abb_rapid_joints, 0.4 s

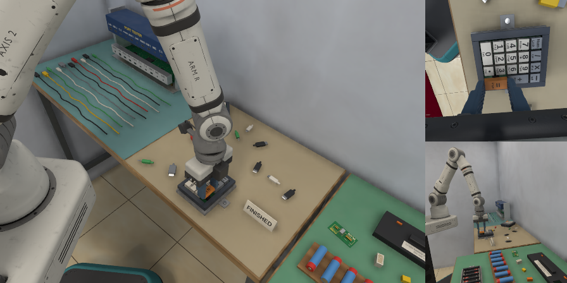R joints 71 34 128 0 18 -123, 194 -381 880, 0 0 -100, 79 -61 0, 35. Torso joints 566. Base. Camera -259 -408 1479, 72 3 -69, 9 -100 4
MoveAbsJ [70.7,34.5,128.0,0.5,17.6,-123.4], vmax, fine, tool0;
g_MoveTo 34.7;
Set_torso [566.3];
Set_base [0.0,0.0,0.0];

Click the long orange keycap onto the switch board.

MoveAbsJ [70.8,35.8,127.8,0.8,16.6,-123.6], vmax, fine, tool0;
g_MoveTo 32.1;
